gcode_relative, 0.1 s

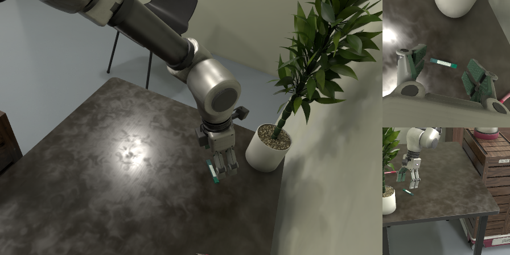R 872 411 815, 25 20 -95, 61 -79 -1, 86. Camera 863 -62 1353, -12 70 -70, 92 35 18

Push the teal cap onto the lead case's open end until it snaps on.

G91 G1 X-3.4 Y-3.8 Z12.2
